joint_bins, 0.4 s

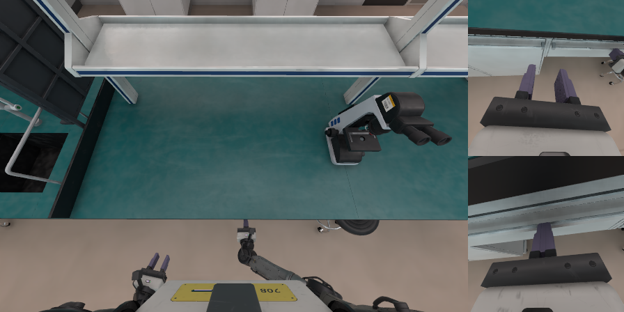R joints -14 11 -62 65 -92 -58 -57, 193 -65 750, 90 0 -44, 0 -100 0, 0. L joints -35 63 -68 115 -86 -64 -57, 49 303 925, 81 -14 -58, -17 -98 0, 36. Torso joints 568. Base. Head 0 69. Camera 215 0 1691, 36 0 -93, 0 -100 0

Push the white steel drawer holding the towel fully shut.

125 128 127 128 126 126 129 0 128 128 128 128 128 128 128 98 128 128 128 128 128 128
